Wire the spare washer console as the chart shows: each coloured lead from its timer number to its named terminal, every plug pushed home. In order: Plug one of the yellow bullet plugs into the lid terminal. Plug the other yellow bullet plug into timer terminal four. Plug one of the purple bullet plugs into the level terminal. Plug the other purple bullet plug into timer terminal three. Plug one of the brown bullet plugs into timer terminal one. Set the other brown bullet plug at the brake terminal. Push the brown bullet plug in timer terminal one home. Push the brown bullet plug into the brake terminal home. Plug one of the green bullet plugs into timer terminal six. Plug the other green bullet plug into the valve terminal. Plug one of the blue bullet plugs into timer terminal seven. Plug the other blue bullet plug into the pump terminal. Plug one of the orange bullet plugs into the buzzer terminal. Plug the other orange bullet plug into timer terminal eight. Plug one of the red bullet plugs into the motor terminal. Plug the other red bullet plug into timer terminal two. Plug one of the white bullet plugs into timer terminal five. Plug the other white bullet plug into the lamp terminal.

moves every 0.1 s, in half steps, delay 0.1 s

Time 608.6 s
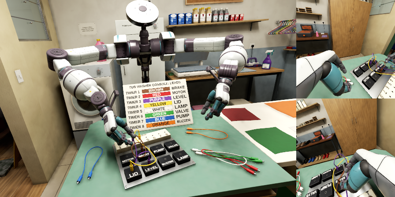C521 R471606407572569492484506402015t521533653i523582655m509554592e357521505 L562592426443582499498500600021t521471653i523413655m509445593e648521550

R470438490499480520500e524376495
R474442491499482520500e536374494
R476444491499482518500e550370493
R478448491497484516500e548386497
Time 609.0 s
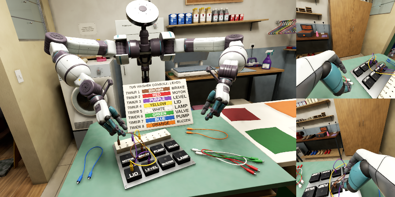C521 R464594406562578500497503400014t521534653i523582655m509554592e360498505 L562593426443582499498500600021t521471653i523413655m509445593e648521550

R480456491497488516500e526436501
R484460491497488514500
R486472495499488512500
R486474495498490508500e471526514
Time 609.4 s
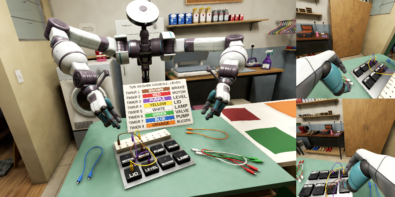C521 R459583404553584504506501400014t521534653i523582655m509554592e364484506 L563593427443582499498500600021t521471653i523413655m509445593e648521550

R492480496498494504500e481518509
R496496500500498502500e492510504
Re498504500
hold
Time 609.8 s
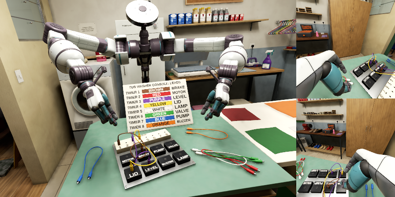C521 R457580404550587505511500401014t521534653i523582655m509554592e360488508 L562593426443582499498500600021t521471653i523413655m509445593e648521550

hold
Lt500502501i499497501
Lt499511502i498486502
Lt500525502i499475501
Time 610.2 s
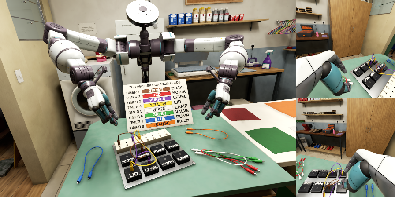C521 R457580404550587505511500401014t521534653i523582655m509554592e360488508 L562593426443582499498500600024t521473653i522411656m509445593e648521550

Lt501532500i500465498
Lt501530497i501473496
Lt500519496i500484496
hold
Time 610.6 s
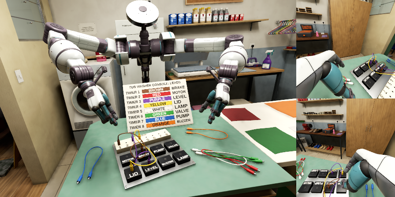C521 R457580404550587505511500401014t521534653i523582655m509554592e360488508 L562593426443582499498500600073t522504654i522376655m509445593e648521550

Lt500504499
R500500500
Lt500493501i500502500
L504502496500502498500t500489501i500505500
